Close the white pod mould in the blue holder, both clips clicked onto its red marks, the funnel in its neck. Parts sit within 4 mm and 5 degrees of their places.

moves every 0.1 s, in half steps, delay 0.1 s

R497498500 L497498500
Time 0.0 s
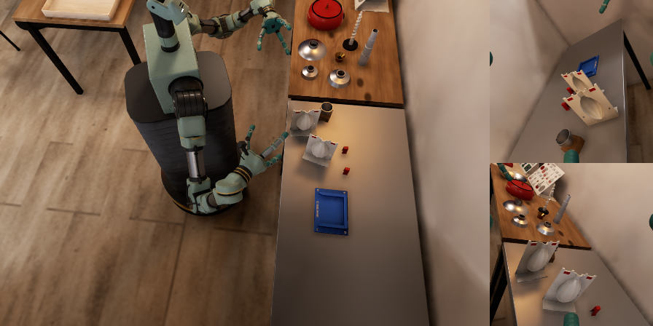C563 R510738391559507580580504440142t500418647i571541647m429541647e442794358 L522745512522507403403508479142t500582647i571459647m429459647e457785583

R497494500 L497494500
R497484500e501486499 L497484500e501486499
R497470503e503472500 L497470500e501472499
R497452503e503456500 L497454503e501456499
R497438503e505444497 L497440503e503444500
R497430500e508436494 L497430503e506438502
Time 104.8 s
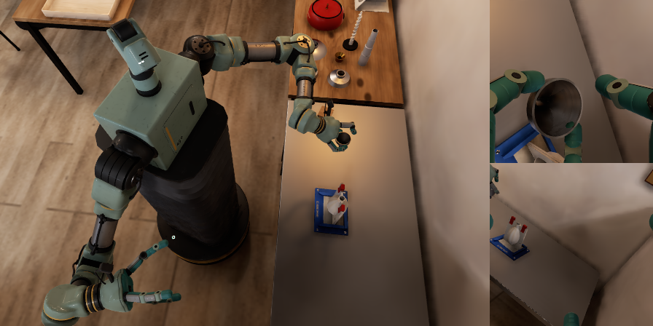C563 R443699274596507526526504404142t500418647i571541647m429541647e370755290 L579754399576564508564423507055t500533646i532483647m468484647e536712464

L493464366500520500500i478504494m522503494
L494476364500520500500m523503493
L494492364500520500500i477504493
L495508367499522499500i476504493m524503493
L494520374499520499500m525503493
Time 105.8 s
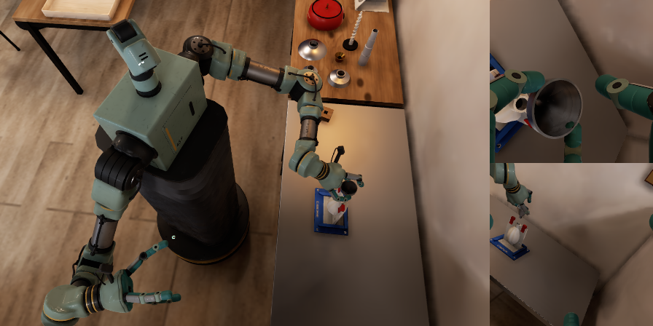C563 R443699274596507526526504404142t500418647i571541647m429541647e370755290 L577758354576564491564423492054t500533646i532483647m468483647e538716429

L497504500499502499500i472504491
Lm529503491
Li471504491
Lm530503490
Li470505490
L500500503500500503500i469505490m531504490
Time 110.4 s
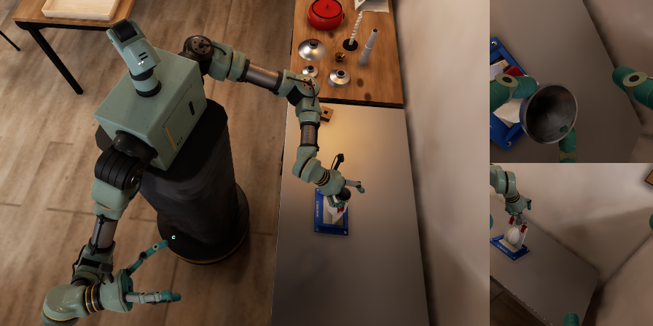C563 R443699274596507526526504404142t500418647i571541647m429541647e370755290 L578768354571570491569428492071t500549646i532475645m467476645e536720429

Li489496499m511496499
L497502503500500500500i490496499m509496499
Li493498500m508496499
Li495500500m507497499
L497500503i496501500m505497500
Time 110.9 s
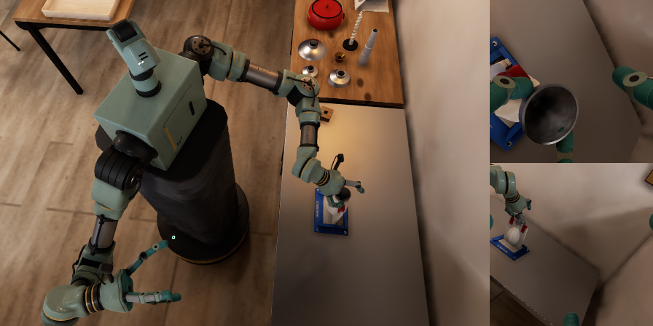C563 R443699274596507526526504404142t500418647i571541647m429541647e370755290 L577769353571570491569428492075t500549646i533472646m467472646e536720429

Li498501500m503498500
Li499501500m501499500
Li500501500m499500500
Li501501500m498501500
Li502498500m497501500
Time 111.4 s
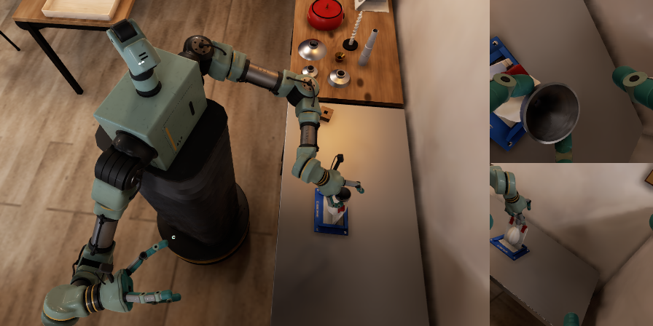C563 R443699274596507526526504404142t500418647i571541647m429541647e370755290 L577769354571570491569428492076t500549646i535474646m466471646e536720429

Li503498500m494504501
Li506501500m493504500
Li506503500m494503500
Li505503500m496501500
L496494504i503501500
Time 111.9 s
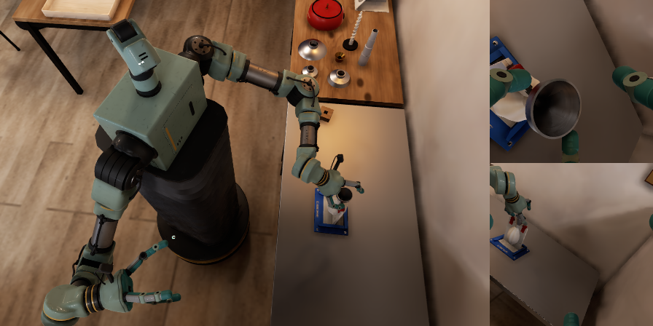C563 R443699274596507526526504404142t500418647i571541647m429541647e370755290 L577769354571570491569428492082t500549646i542476646m458475646e536720429

L485482505
L469468508
L457454507e507478498
L450446509e507476498
L448438508
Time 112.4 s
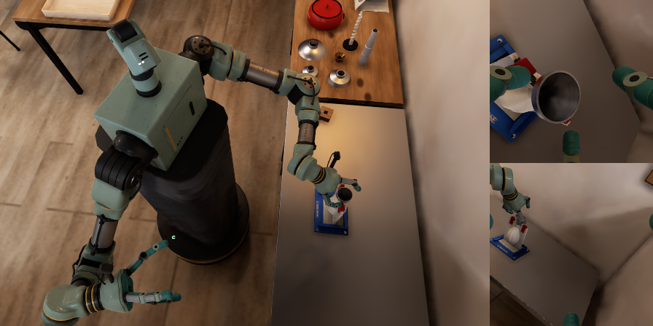C563 R443699274596507527526504404142t500418647i571541647m429541647e370755290 L571762354571570491569428492082t500549646i543475646m458475647e537717430

L447434509
L444424509
L444422509
L448426508
L459438507
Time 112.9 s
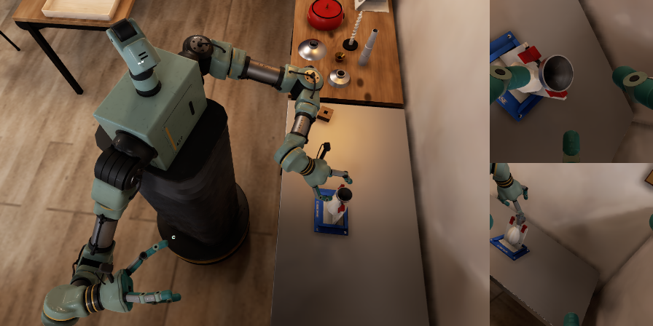C563 R443699274596507527526504404142t500418647i571541647m429541647e370755290 L560748356571570490569428492082t500549646i543475646m458475647e539710429

L473460506
hold
hold
hold
hold
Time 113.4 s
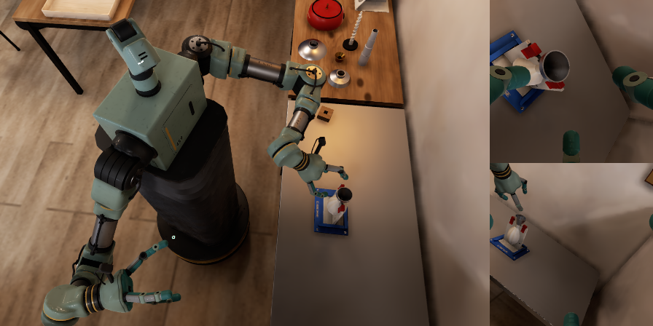C563 R443699274596507526526504404142t500418647i571541647m429541647e370755290 L558745356571570491569428492082t500549646i543475646m458475647e540706428

hold
hold
hold
hold
hold
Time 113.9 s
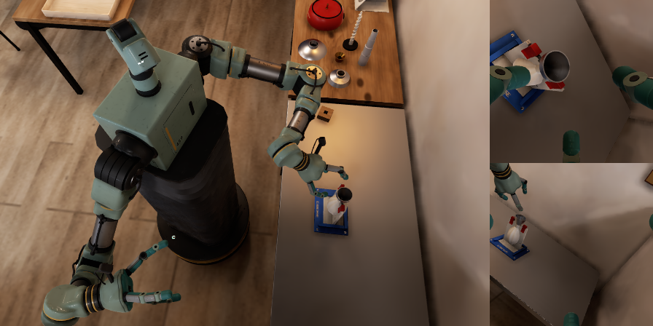C563 R443699274596507526526504404142t500418647i571541647m429541647e370755290 L558745356571570491569428492082t500549646i543475646m458475647e540706428

hold
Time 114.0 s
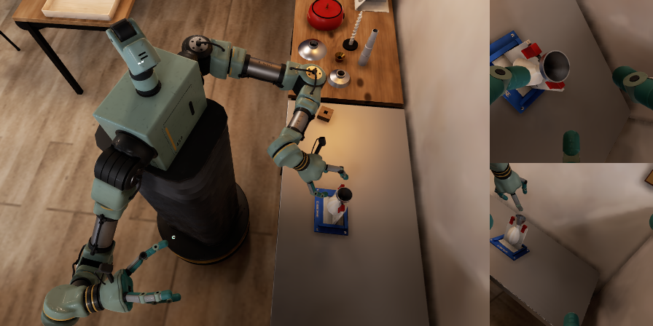C563 R443699274596507526526504404142t500418647i571541647m429541647e370755290 L558745356571570491569428492082t500549646i543475646m458475647e540706428

hold
hold
L497496503
done
